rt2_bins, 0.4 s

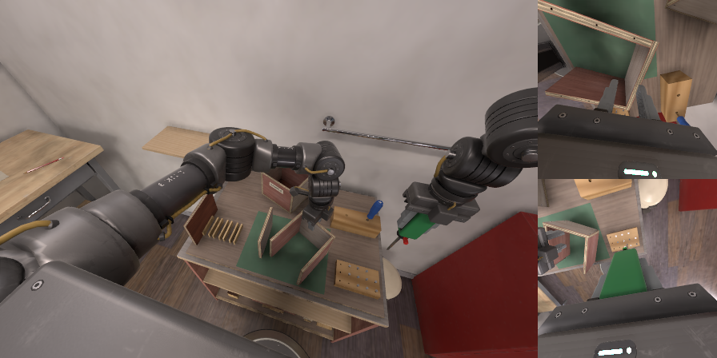R 475 -239 374, 0 1 -100, 2 -100 -1, 42. L 528 -20 191, 4 -6 -100, 90 -42 6, 34. Base. Camera 127 22 805, 66 21 -73, 30 -95 0

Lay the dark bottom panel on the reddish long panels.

0 128 128 128 128 128 128 182 96 174 140 90 109 167 177 128 128 128
